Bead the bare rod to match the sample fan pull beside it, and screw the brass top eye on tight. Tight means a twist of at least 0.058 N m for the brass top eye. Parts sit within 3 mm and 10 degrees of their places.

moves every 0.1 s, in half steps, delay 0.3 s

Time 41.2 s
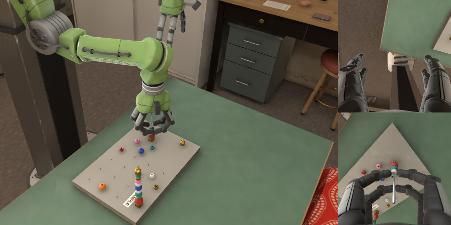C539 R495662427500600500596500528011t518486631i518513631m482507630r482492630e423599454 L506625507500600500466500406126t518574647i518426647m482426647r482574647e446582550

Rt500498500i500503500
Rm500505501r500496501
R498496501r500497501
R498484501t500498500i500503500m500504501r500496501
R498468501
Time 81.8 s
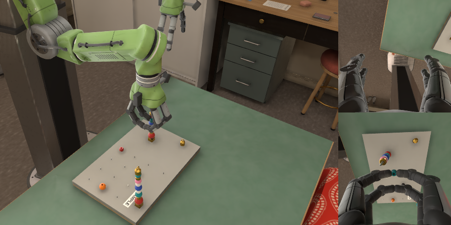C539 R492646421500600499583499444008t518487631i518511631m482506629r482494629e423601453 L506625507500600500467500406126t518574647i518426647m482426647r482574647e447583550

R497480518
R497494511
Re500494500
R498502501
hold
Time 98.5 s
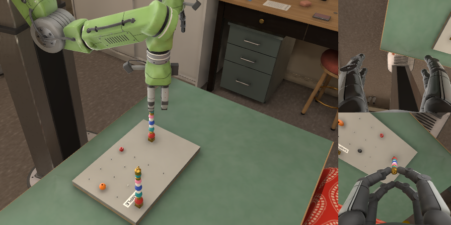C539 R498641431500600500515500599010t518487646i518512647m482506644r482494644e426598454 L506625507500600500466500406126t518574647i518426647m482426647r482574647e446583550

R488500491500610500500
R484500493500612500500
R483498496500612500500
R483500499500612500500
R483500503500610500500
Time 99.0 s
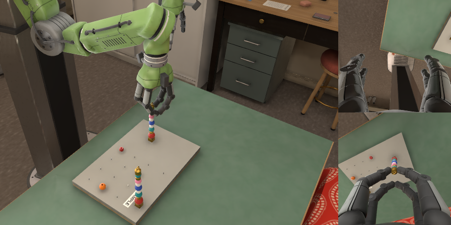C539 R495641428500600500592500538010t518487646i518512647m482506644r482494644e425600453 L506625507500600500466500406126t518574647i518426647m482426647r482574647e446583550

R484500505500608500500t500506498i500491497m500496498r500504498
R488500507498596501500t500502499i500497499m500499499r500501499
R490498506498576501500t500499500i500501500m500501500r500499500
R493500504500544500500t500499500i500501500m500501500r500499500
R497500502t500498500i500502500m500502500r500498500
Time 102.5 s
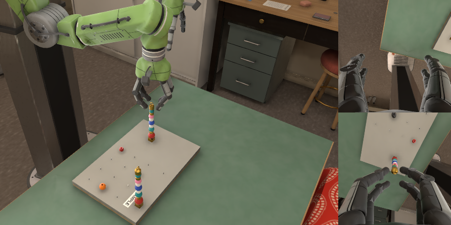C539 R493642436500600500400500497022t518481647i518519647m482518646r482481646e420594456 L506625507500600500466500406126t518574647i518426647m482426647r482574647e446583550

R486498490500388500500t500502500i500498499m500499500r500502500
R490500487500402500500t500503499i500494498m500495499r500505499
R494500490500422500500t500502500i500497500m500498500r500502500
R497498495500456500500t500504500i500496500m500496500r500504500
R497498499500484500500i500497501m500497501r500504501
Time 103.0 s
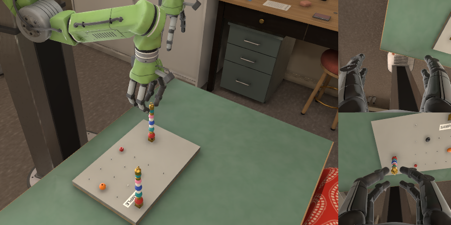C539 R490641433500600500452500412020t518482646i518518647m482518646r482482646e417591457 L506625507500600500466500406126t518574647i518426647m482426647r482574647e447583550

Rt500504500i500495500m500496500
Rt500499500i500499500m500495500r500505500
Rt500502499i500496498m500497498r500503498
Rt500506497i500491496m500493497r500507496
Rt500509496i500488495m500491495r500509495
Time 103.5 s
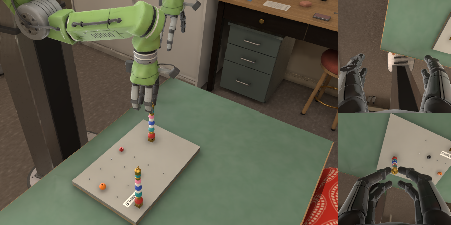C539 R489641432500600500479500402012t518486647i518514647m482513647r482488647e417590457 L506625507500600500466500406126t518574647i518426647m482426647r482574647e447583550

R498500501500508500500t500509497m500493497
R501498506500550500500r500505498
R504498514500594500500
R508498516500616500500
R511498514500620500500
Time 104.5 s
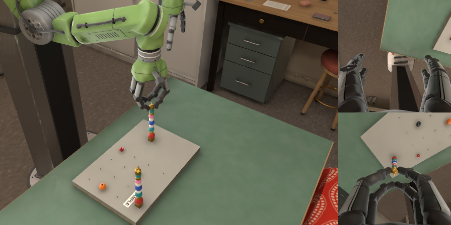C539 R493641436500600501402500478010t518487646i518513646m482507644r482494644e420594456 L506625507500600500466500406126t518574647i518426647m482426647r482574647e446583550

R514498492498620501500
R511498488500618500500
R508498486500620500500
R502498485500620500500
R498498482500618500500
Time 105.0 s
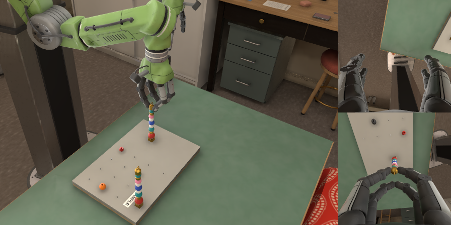C539 R497642434500600500437500578010t518487646i518513646m482507644r482494644e425596455 L506625507500600500466500406126t518574647i518426647m482426647r482574647e446583550

R496498482500620500500
R492498484500620500500
R489498486500618500500
R486498490498620501500
R484498493498620501500
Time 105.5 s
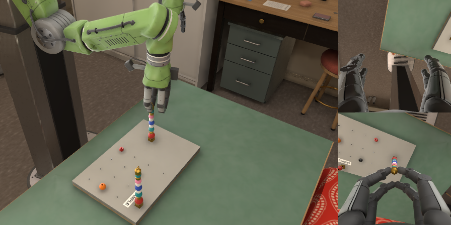C539 R497641429500600500542500591010t518487646i518513646m482507644r482494644e426599453 L506625507500600500466500406126t518574647i518426647m482426647r482574647e446583550

R481498495500620500500
R480498498500620500500
R480498503500620500500
R482498509500620500500
R483500511500616500500t500506498i500492497m500497499r500503499
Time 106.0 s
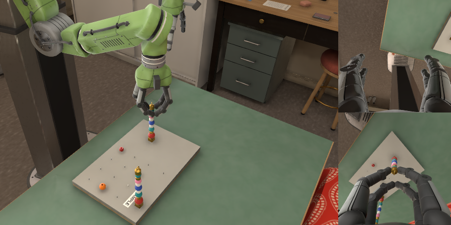C539 R493641427500600500600500502010t518487646i518513646m482507644r482494644e424601454 L506625507500600500466500406126t518574647i518426647m482426647r482574647e446583550

R489500512500602500500t500502499i500497499m500499499r500501499
R490498511500582500500t500499500i500501500m500501500r500499500
R494498506500546500500t500499500i500501500m500501500r500499500
R497498502500516500500t500498500i500502500m500502500r500498500
Rt500498500i500502500m500503500r500497500
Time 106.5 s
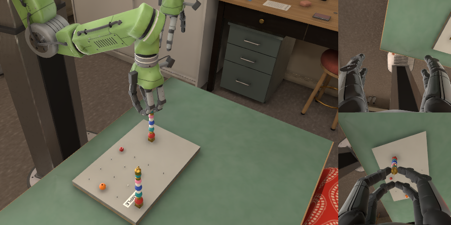C539 R490641429500600500554500416011t518486646i518514647m482507644r482494644e421602455 L506625507500600500467500406126t518574647i518426647m482426647r482574647e446583550

R498500501t500496500i500503500m500504500r500496500
Rt500498500m500505501r500494501
Rt500498500i500502500m500506502r500493502
Rm500506502r500493502
Ri500501500m500505502r500495502
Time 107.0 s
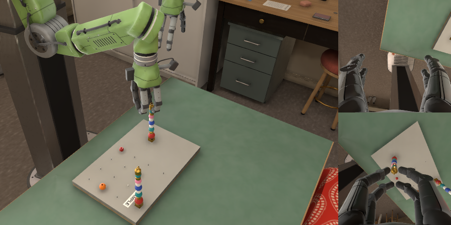C539 R489642429500600500542500409018t518482647i518517647m482511644r482490644e421602455 L506625507500600500466500406126t518574647i518426647m482426647r482574647e446583550

R500498500500492500500
R504498495500450500500r500498501
R508498490500406500500m500501500
R510500489500386500500m500501500
R514500492500382500500
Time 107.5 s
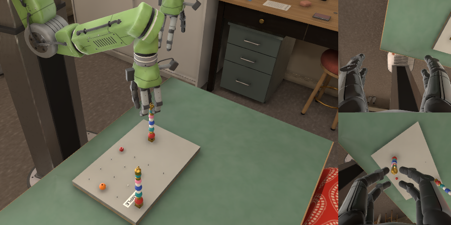C539 R490641429500600500548500412021t518481647i518518647m482518646r482482646e421602455 L506625507500600500466500406126t518574647i518426647m482426647r482574647e446583550

R516498495500382500500
R516498499500380500500
R515498505500380500500
R514498508502382499500
R514498510502382499500
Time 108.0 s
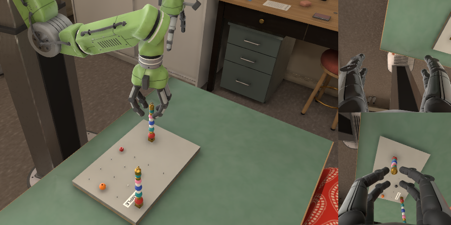C539 R493642427499600500600501499021t518481647i518519647m482519646r482482647e425600453 L506625507500600500466500406126t518574647i518426647m482426647r482574647e446583550

R511500514499382498500
R506500517499382498500
R503498517500380500500
R500498519500380500500
R497498518500382500500
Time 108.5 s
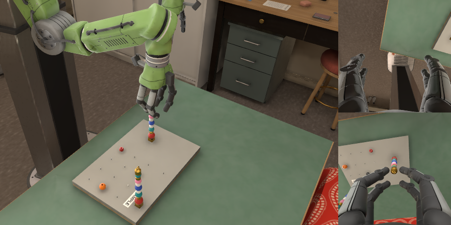C539 R497642429500600500545500589021t518481647i518519647m482519646r482482647e426598454 L506625507500600500466500406126t518574647i518426647m482426647r482574647e446583550

R492498517500382500500
R489498516500380500500
R485498514502382499500
R483500511502382499500
R482500504500380500500
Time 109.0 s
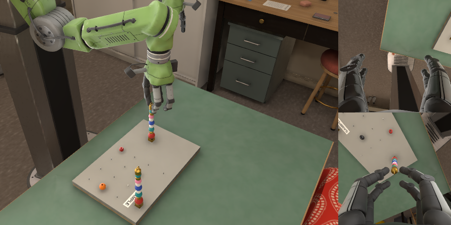C539 R497641434500600500440500580021t518481647i518519647m482519646r482482647e424596455 L506625507500600500466500406126t518574647i518426647m482426647r482574647e446583550

R480500503500382500500
R481498500500382500500
R481498495499382498500
R483500492500380500500
R485500488500384500500t500502500i500498500m500498500r500501500
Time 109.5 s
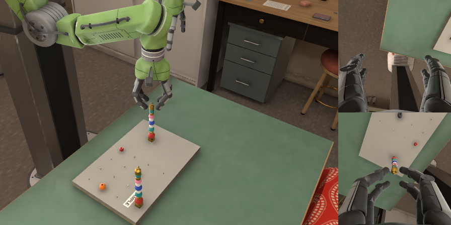C539 R493642436500600500401500483021t518481647i518519647m482519646r482482647e420593456 L506625507500600500466500406126t518574647i518426647m482426647r482574647e446583550

R490498487500398500500t500504499i500494498m500495498r500505498
R492498491500420500500t500502500i500497500m500498500r500502500
R496498493500454500500t500505500i500495500m500496500r500504500
R497500499500484500500r500503501
Rt500504500i500495500m500496500r500504500
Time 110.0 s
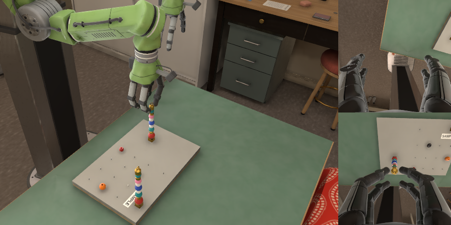C539 R489641433500600500463500407016t518484646i518516646m482516646r482484646e417590457 L506625507500600500466500406126t518574647i518426647m482426647r482574647e447583550

Rt500499500i500500499m500496500r500505500
Rt500501500i500498499m500500501r500501500
Rt500505498i500493497m500496498r500505498
Rt500510497i500488496m500492496r500509496
R498498501500508500500t500510496i500487495m500490495
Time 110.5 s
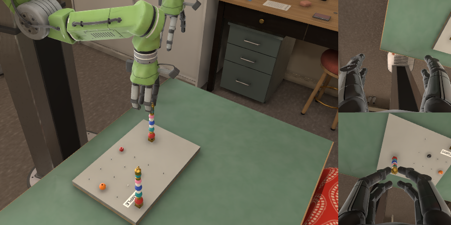C539 R489641433500600500476500403013t518485647i518514647m482512646r482489646e417590457 L506625507500600500466500406126t518574647i518426647m482426647r482574647e446583550

R501498506500548500500i500487495m500493497r500507497
R506498513500594500500
R509498515500616500500
R511498514499618498500
R512498509499618498500
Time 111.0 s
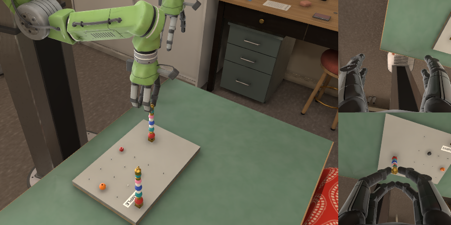C539 R490641433500600500453500412010t518487647i518514646m482507644r482494644e418591457 L506625507500600500466500406126t518574647i518426647m482426647r482574647e446583550

R515498505500620500500
R517498501500620500500
R518498498500620500500
R515498493500618500500
R513498490500618500500
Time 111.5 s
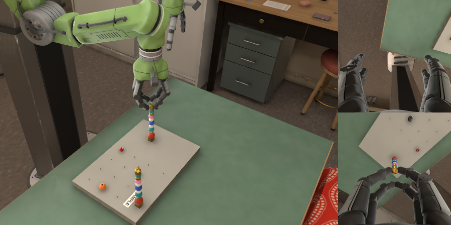C539 R493642436500600500400500502010t518488647i518514646m482507644r482494644e421594456 L506625507500600500466500406126t518574647i518426647m482426647r482574647e446583550

R509498488500620500500
R508498486500620500500
R502498485500618500500
R499498484500618500500
R497498483500618500500
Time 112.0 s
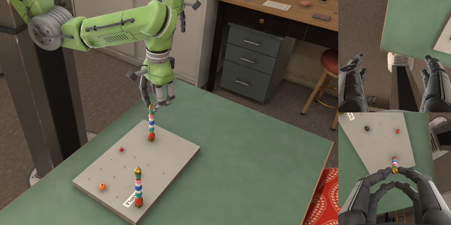C539 R497642433500600500458500591010t518488647i518514646m482507644r482494644e426597454 L506625507500600500466500406126t518574647i518426647m482426647r482574647e446583550

R492498484498618501500
R489498486498620501500
R484498489500620500500
R483498492500620500500
R482498497500618500500
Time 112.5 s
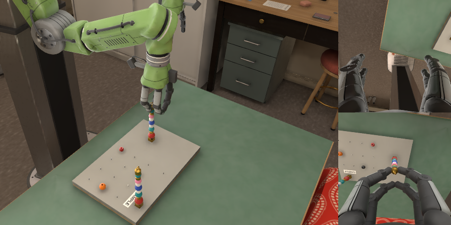C539 R497642429500600500561500579010t518488647i518514646m482507644r482494644e426599453 L506625507500600500466500406126t518574647i518426647m482426647r482574647e446583550

R481498500500618500500
R480500503500618500500
R481500507500618500500
R483498511500616500500t500506498i500490497m500496499r500504499
R489498512500602500500t500502499i500497499m500499499r500501499
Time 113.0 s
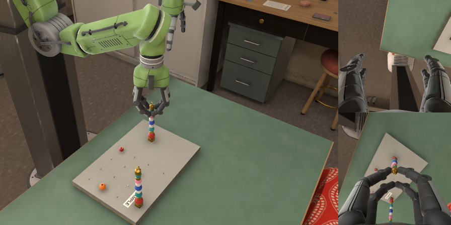C539 R492641427500600500598500480010t518488647i518513646m482507644r482494644e423601454 L506625507500600500466500406126t518574647i518426647m482426647r482574647e446583550

R492498510500580500500t500499500i500501500m500501500r500499500
R494500506500548500500t500499500r500499500
Rt500498500i500502500m500502500r500498500
Rt500498500i500502500m500503500r500497500
R498498501t500496500i500504500m500505501r500493501
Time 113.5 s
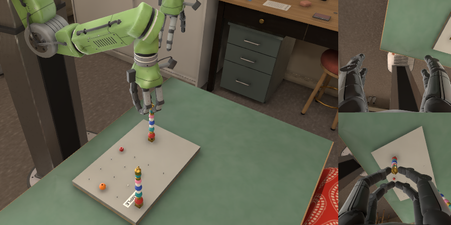C539 R489641429500600500545500411013t518486647i518515647m482508644r482493644e420602455 L506625507500600500466500406126t518574647i518426647m482426647r482574647e446583550

Ri500503500m500507502r500492502
Rm500507502r500492502
Rm500506502
Rr500496501
R500500500500492500500
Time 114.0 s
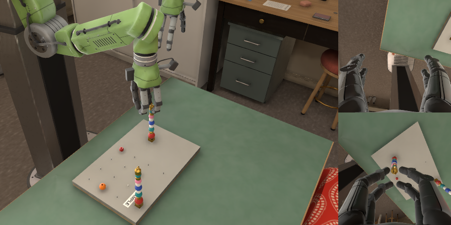C539 R489641429500600500542500409021t518482647i518518647m482514645r482486645e421602455 L506625507500600500466500406126t518574647i518426647m482426647r482574647e446583550

R504500495500452500500
R508498490500408500500m500501500
R510498489500384500500
R514500492500380500500
R516500495500382500500
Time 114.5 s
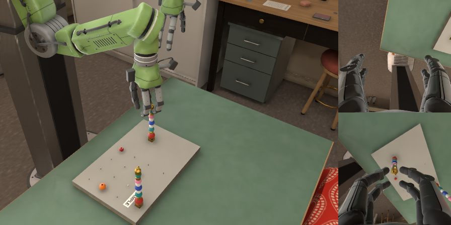C539 R490642429500600500563500422022t518481647i518519647m482518647r482482647e422602455 L506625507500600500466500406126t518574647i518426647m482426647r482574647e446583550

R516498499499382498500
R517498504499380498500
R514498508500380500500
R512500511500382500500
R511500514500382500500
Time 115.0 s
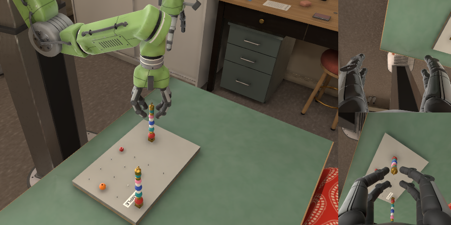C539 R494642427500600500598500521022t518481647i518519647m482519647r482482647e425600453 L506625507500600500466500406126t518574647i518426647m482426647r482574647e446583550

R508498516500382500500
R503498517500382500500
R500500519500380500500
R497498518502380499500
R492498517502382499500
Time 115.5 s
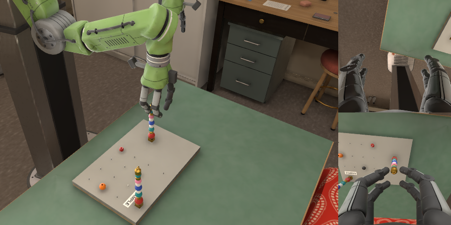C539 R498642430500600500525500597022t518481647i518519647m482519647r482482647e426598454 L506625507500600500466500406126t518574647i518426647m482426647r482574647e446583550

R489500516500382500500
R485500514499380498500
R483498511500382500500
R483498506500382500500
R480500503500382500500
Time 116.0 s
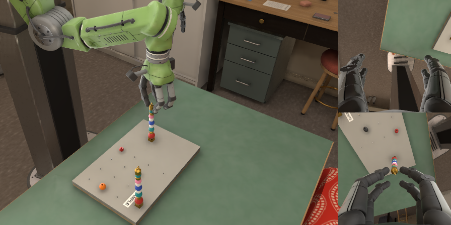C539 R496642435500600500425500566022t518481647i518519647m482519647r482482647e423596455 L506625507500600500467500406126t518574647i518426647m482426647r482574647e446583550

R480500498500382500500
R481498495500380500500
R483498492502380499500
R485500488500384500500t500502500i500498500m500498500r500501500
R490500487500400500500t500505498i500494498m500495498r500505498
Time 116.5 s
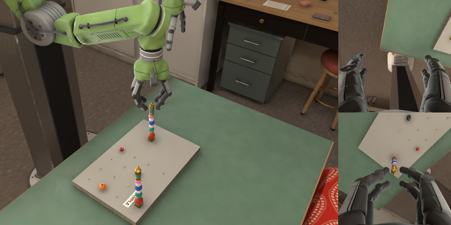C539 R492642435500600500407500462022t518481647i518519647m482519647r482482647e419593457 L506625507500600500467500406126t518574647i518426647m482426647r482574647e446583550

R492498491500420500500t500503500i500497500m500498500r500502500
R496498493500452500500t500505500i500495500m500496500r500504500
Ri500496501r500503501
Rt500505500i500495500m500496500r500504500
Rt500500499i500500499m500496500r500505500
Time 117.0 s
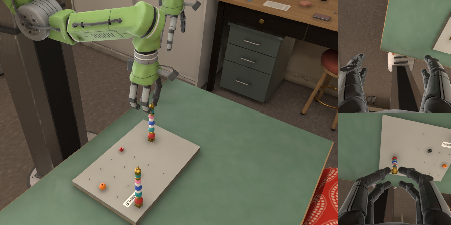C539 R489642433500600500472500404015t518485646i518515646m482516646r482484646e417590457 L506625507500600500467500406126t518574647i518426647m482426647r482574647e447583550

Rt500502499i500496499m500499500r500501500
Rt500506498i500491497m500495498r500505498
Rt500510497i500486495m500491496r500509496
R499498503499508498500m500491496r500509496
R501498509499548498500t500510496i500486494r500507497
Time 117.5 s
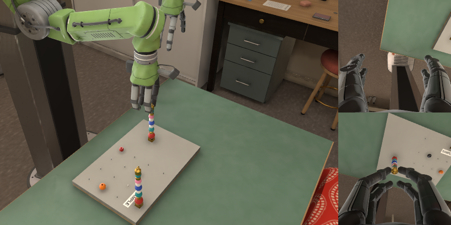C539 R489642432499600500475500403012t518486647i518514647m482512646r482489646e417590457 L506625507500600500466500406126t518574647i518426647m482426647r482574647e446583550

R504498514500592500500
R509498515500614500500
R513498513500620500500
R514498508500620500500
R515498505500618500500
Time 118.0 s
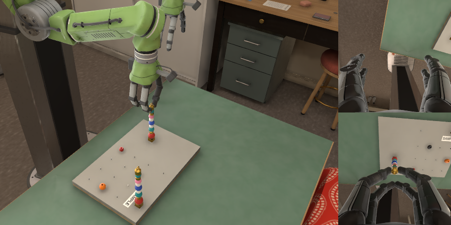C539 R490642434500600500435500424010t518488647i518513647m482507644r482494644e418592457 L506625507500600500466500406126t518574647i518426647m482426647r482574647e446583550

R515498502500618500500
R516498499500620500500
R515498493500620500500
R513498490500618500500
R509498488500618500500
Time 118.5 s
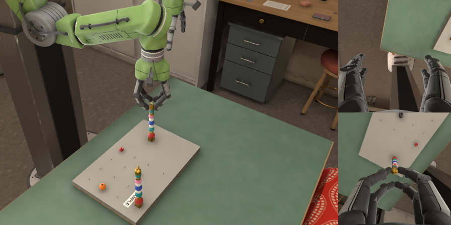C539 R495642436500600501403500525010t518488647i518513647m482507644r482494644e422595456 L506625507500600500466500406126t518574647i518426647m482426647r482574647e446583550

R508498486498618501500
R504498483498618501500
R499498484500618500500
R494498483500620500500
R492498484500620500500
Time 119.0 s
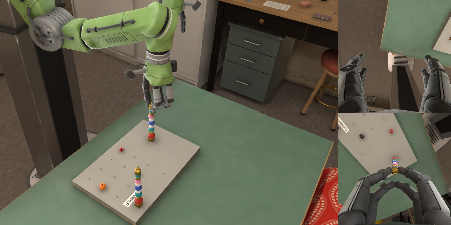C539 R498642432500600500478500598010t518488647i518513647m482507644r482494644e426597454 L506625507500600500466500406126t518574647i518426647m482426647r482574647e446583550

R489498486500618500500
R486498490500618500500
R484498493500620500500
R481498495498620501500
R478498499500618500500
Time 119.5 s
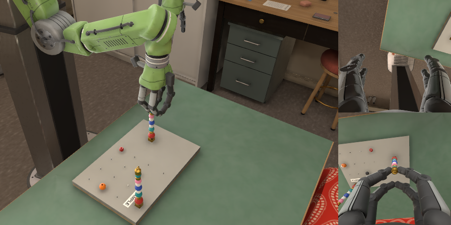C539 R496642428500600500577500563010t518488647i518513647m482507644r482494644e426599453 L506625507500600500466500406126t518574647i518426647m482426647r482574647e446583550

R480498503500618500500
R483498506500618500500
R486498511500616500500t500507497i500490496m500496498r500504498
R489498512500602500500t500502499i500496499m500499500r500501500
R490498511500582500500t500499500i500501500m500501500r500499500
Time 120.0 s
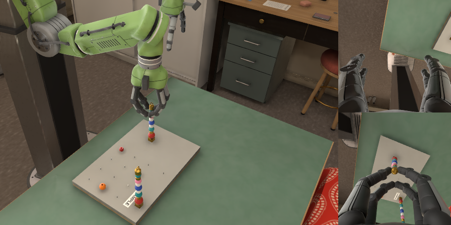C539 R492642427500600500591500459010t518488647i518513647m482507644r482494644e422601454 L506625507500600500467500406126t518574647i518426647m482426647r482574647e446583550

R493500507500546500500t500499500i500501500m500502500
R497500502500516500500t500498500i500502500m500502500r500498500
Rt500498500i500502500m500503500r500497500
Rt500495500i500505500m500506501r500493501
Ri500504499m500507501r500492501
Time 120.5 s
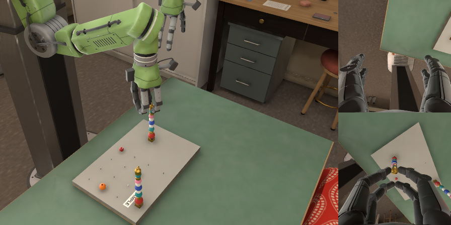C539 R489642429500600500543500410013t518486647i518515647m482508644r482493644e420602455 L506625507500600500466500406126t518574647i518426647m482426647r482574647e446583550

Rm500507502r500492502
Rt500500499i500500499
Rm500503501
R498498501500492500500r500498500
R502500496500452500500m500502500
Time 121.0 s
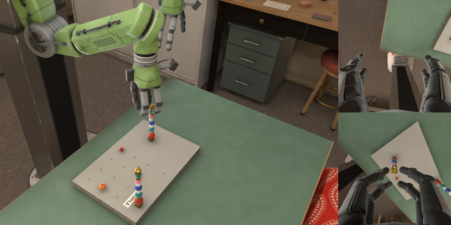C539 R489642429500600500542500409023t518481647i518519646m482516646r482484646e421602455 L506625507500600500466500406126t518574647i518426647m482426647r482574647e446583550

R508500490500408500500r500499500
R511498488500386500500
R514498492500384500500
R516498495500382500500
R516498499500382500500
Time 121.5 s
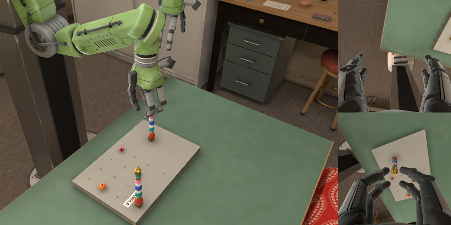C539 R491642428500600500578500437021t518482646i518519646m482519646r482482646e422601454 L506625507500600500466500406126t518574647i518426647m482426647r482574647e446583550

R515498505500382500500
R514498508499382498500
R514498510500384500500
R511500514500384500500
R508500516502382499500
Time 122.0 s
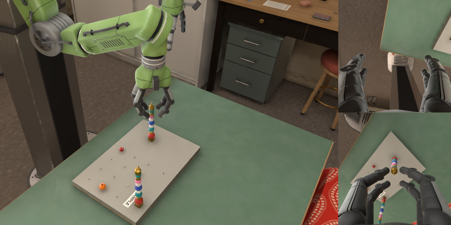C539 R495642427500600500591501541021t518482646i518519646m482519646r482482646e426599453 L506625507500600500466500406126t518574647i518426647m482426647r482574647e446583550

R503498517502382499500
R500498519500382500500
R495498519499382498500
R492498517500384500500
R491498515500384500500
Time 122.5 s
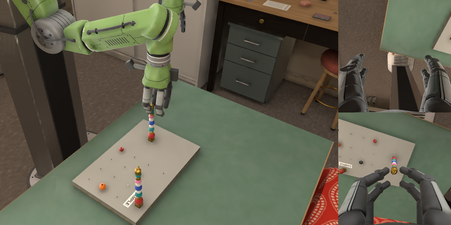C539 R498642431500600500506500600021t518482646i518519646m482519646r482482646e426597454 L506625507500600500466500406126t518574647i518426647m482426647r482574647e446583550

R488500515500382500500
R483500511500382500500
R481498507500382500500
R482500504502384499500
R481500500502384499500
